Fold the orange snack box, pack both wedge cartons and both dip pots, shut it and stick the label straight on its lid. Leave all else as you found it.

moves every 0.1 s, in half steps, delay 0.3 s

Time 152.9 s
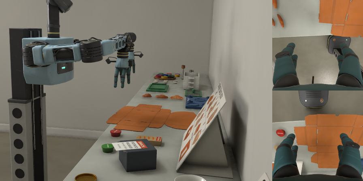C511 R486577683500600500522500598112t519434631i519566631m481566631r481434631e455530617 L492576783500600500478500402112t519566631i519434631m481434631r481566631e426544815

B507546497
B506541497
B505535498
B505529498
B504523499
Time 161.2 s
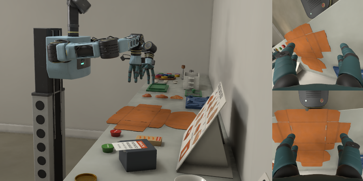C511 R501577718500600500524500597112t519434631i519566631m481566631r481434631e467530649 L517586779487587453556546569112t519566631i519434631m481434631r481566631e459538844

R466518424516488495500t500511498i500490499m500490499r500510499 L468504451t500489499i500511500m500511500r500489500
R466518424516488495500t500511494i500489496m500489496r500511496 L469506453t500489494i500511496m500511496r500489496
R465520426515486497500t500514486i500488489m500488489r500512489 L468506455t500487486i500512489m500512489r500488489
R465518426514486496500t500516483i500483483m500483483r500517483 L468506455t500484482i500515484m500515484r500485484
R465518426514488496500t500513486i500485484m500485484r500515484e427516421 L469506453t500486486i500515484m500515484r500485484
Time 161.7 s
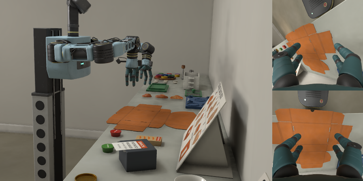C511 R495580705503599511516489598078t519454630i519548631m481548631r481452631e459536629 L512587770487587453556546569078t519546631i519452631m481452631r481548631e459538844

R465518426515488494500t500505494i500489488m500489488r500511488 L469506453t500494494i500512488m500512488r500488488
R466518424515488494500t500503496i500496494m500496494r500504494 L469508453t500496496i500505494m500505494r500495494
R466518424515488494500t500500499i500500499m500500499r500500499 L468510455t500498498i500503496m500503496r500497496
R466520424515488494500t500505498i500494498m500494498r500506498 L469516456t500495498i500506498m500506498r500494498
R467520427515488493500t500501500i500499500m500499500r500501500 L471520457t500500499i500501499m500501499r500499499
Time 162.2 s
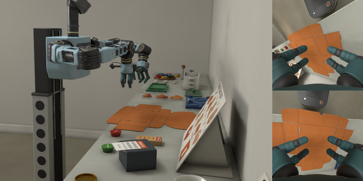C511 R489584691505597522506478597041t519472613i519528613m481528613r481472613e443540613 L506589761487587453556546569041t519528613i519472613m481472613r481528613e461539843

R466522429515488493500t500505498i500492497m500492497r500508497 L474528461t500501500
R468526430515488493500t500499500i500501500m500501500r500499500 L475534466e516504491
R468534433515488493500i500502499m500502499r500498499 L479540472e517502489
R472544439515488493500 L484544480
R477556451514488492500i500502500m500502500r500498500 L489550487
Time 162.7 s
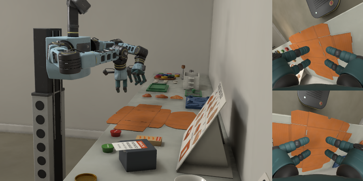C511 R482588676507594533497467594032t519476611i519524611m481524611r481476611e423543602 L500593752487587453556546569036t519526611i519474611m481474611r481526611e465540841

R482564463514488492500 L494552494498500499500
R488572475512490491500 L496554498
R493576487511490492500 L497554501
R496576495507494495500 L497552501
R496570498 L499548502
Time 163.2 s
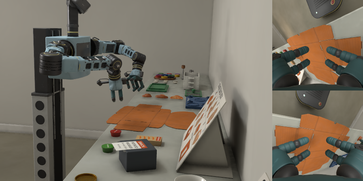C511 R478598665509589544486457589037t519474611i519526611m481526611r481474611e408544599 L498603748487587453556546569037t519526611i519474611m481474611r481526611e467542839

R498552499 L500534500
R497530501 L497520501
R497514501 L497508501
hold
hold
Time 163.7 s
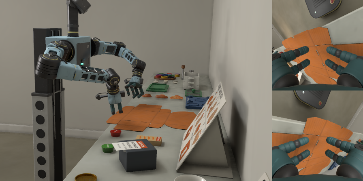C511 R477612664510587549482453587037t519474611i519527611m481527611r481473611e408548599 L498613748487587452556546569037t519526611i519474611m481474611r481526611e468544838

hold
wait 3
R497496501 L499500502
hold
hold
hold
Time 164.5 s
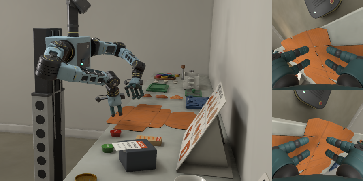C511 R477614664510587548482454587037t519474611i519527611m481527611r481473611e408548599 L498613748487587452556546569037t519526611i519474611m481474611r481526611e468544838

hold
R500534500 L500532500
R500564500 L499562497
R500574500 L499572497502502501500
R500558500 L499556497
R500534504 L497532494500500500500
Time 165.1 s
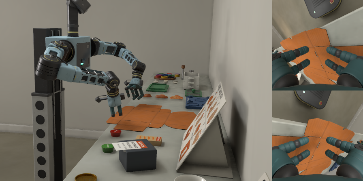C511 R477617664510587548482454587037t519474611i519527611m481527611r481473611e409549600 L498617748487587452556546569037t519526611i519474611m481474611r481526611e469546837

R500516509 L496514491
R500504516 L494504485
R501502519t500498501 L493502483
R503492515t500497502e509496500 L496492486
R502482513 L497482489t500502502
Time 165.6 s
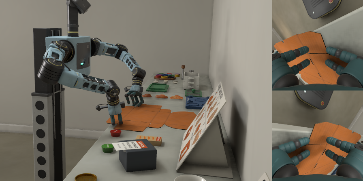C511 R478625665510587548482454587035t519475610i519527611m481527611r481473611e411552601 L498625747486587453556546569036t519526610i519474611m481474611r481526611e472548835

R502472513 L495470488
R501462514 L493460487
R502446522 L491448479
R505436532t500502498 L488438468t500498498
R510432549 L485432453t500497498
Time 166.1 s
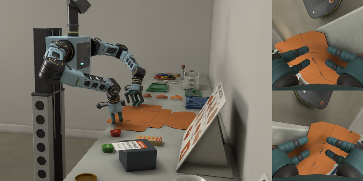C511 R478621666510587548483454587039t519471613i519527611m481527611r481473611e411550600 L498621746486587453556546569039t519529613i519474611m481474611r481526611e471547835

R513438564t500502498 L482438438t500497498e533488473
R518450576505500498500t500501499 L478450424496500503500t500498499e544488460
R518466585507500499500 L476466419494502503500e546494457
R518494583513498500500 L473492419489502508500e541514454
R516520579520496502500t500498502 L475520425483504511500t500502502e534524459
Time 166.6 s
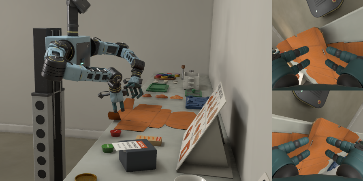C511 R480609674510587548482455587036t519475610i519527611m481527611r481473611e416549601 L496608737487587453556546569035t519525609i519473611m481474611r481526611e476544832

R514540571529496502500 L477540433478504515500e525538463
R511548563533496502500t500495504 L482544442473504517500t500503502
R510546549536496501500t500497502e514536517 L485544453472504519500t500502501
R507546538533496502500 L486546463473504517500
R503544527525496500500 L491544475479504514500
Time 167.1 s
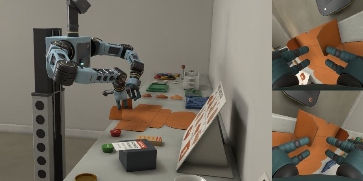C511 R484612690507580559481443580037t519474611i519527611m481527611r481473611e425556605 L492611722479580445554557562036t519526611i519473611m481473611r481526611e483549824

R502538517516498500500 L494538485486502508500
R500524509 L496524491
L497512496
hold
Rt500499500
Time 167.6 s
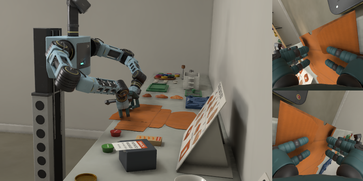C511 R485620696505570572480430569038t519473612i519527611m481527611r481473611e426562608 L490619716470570435549570552037t519527611i519473611m481473611r481526611e483557821

R499502502
hold
R499502502 L497502501
R499504502 L498504499
R498504504
R498504504 L498504499
Rt500497502
hold
R497494501498500499500 L497494501501500498500
R498478499492502498500t500496503 L498478504506498494500
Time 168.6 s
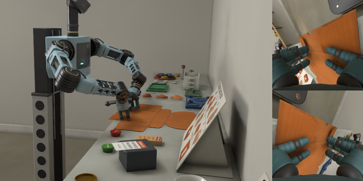C511 R485620696505570571480431569036t518475610i519527611m481527611r481473611e427562608 L490620716470570435549569552036t519526610i519473611m481473611r481526611e483557820

R496456491485504499500 L500456512512496491500t500502501
R492434477474506497500 L503434524519496485500
R486422463470506497500 L507422538526494482500
R485420453465506497500t500500499 L511420547529494480500
R501436439471512503500t500501499 L531436551527488488500t500500499e495450518
R534462425482524513500 L567464548521476503500e498468508
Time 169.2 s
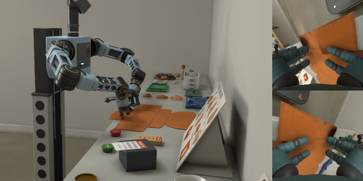C511 R485613694507576564481438576039t518472612i519527611m481527611r481473611e426556606 L491613718476576440552562558037t519527611i519473611m481473611r481526611e483550823

R564488412494536519500t500501499 L599490545515462515500e502482501
R583504406500544525500 L618504542512454520500
R588508405503548524500e521496507 L624510540511452522500
R588508405503550524500 L624508540511452522500
R588512407503550524500 L622512539508452523500
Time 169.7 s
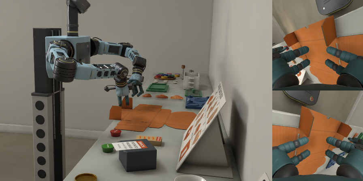C511 R490604679510585551496449586037t518473611i519527611m481527611r481473611e425550604 L502604728485585450543551575037t519526610i519473611m481473611r481526611e482544825

R589518407503550524500 L621518537508452523500
R588532418502548522500 L617532528509452521500
R585550437502546522500 L605552512509452521500
R569554460502540517500 L579556502507460515500
R546542479500528512500 L549542497504472509500
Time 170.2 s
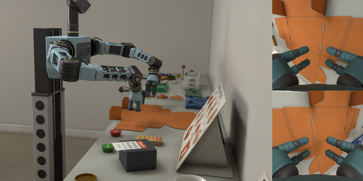C511 R509607660512586550535450579037t518473611i519527611m481527611r481473611e432551607 L528607737487586451506550586037t519526610i519473611m481473611r481526611e486545819

R521524491 L524522497
hold
hold
hold
hold
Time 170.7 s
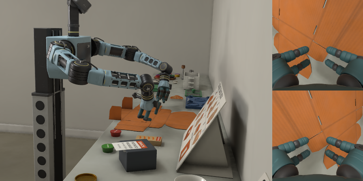C511 R520615653513587548556454569037t518473611i519527611m481527611r481473611e439554612 L542615737489587452483546587036t519526610i519473611m481473611r481526611e490549812

R504524500 L499526497
R507546499e518514517 L502548496500498500500e507516479
R507556499 L502558496
R504548502 L501548498
R500530504 L498530495
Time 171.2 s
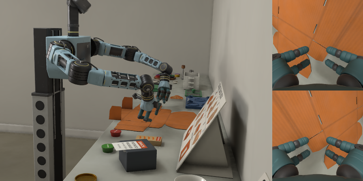C511 R521617653514587548556454569037t518473611i519527611m481527611r481473611e440555613 L542617737489587452483546587036t519526610i519473611m481473611r481526611e490550811

R499514511 L494514490
R501504514 L493506487
R504502518 L493502483
R504492514r500498502 L496494486r500503502
R502482513r500498502 L495482488
